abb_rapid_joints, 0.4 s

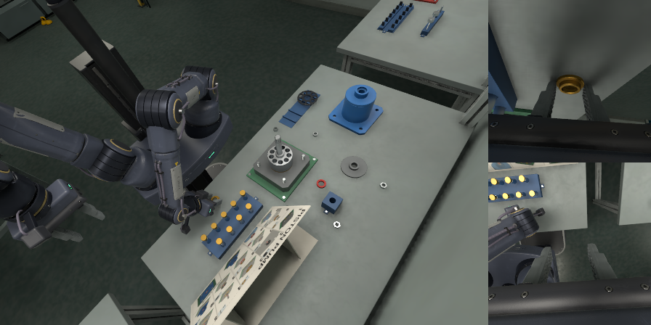R joints 2 -12 2 97 -20 95 -1, 302 -321 1202, 0 0 -100, 0 -100 0, 50. L joints -55 76 -2 88 -23 67 -6, 286 -64 816, -10 55 -83, -98 -17 0, 38. Torso joints 539. Base. Camera 733 -143 1649, -46 28 -84, 74 65 -19
T_ROB_R: MoveAbsJ [1.6,-12.1,2.1,97.4,-19.6,94.5,-1.2], vmax, fine, tool0;
T_ROB_R: g_MoveTo 50.2;
T_ROB_L: MoveAbsJ [-55.2,75.5,-2.3,88.3,-23.1,67.4,-6.1], vmax, fine, tool0;
T_ROB_L: g_MoveTo 37.5;
Set_torso [538.9];
Set_base [0.0,0.0,0.0];

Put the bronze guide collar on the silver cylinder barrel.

T_ROB_R: MoveAbsJ [1.6,-12.1,2.2,97.4,-19.7,94.5,-1.1], vmax, fine, tool0;
T_ROB_L: MoveAbsJ [-53.7,68.6,-3.1,92.8,-24.0,69.0,-8.3], vmax, fine, tool0;
T_ROB_L: g_MoveTo 27.0;
Set_base [0.0,-0.1,0.0];
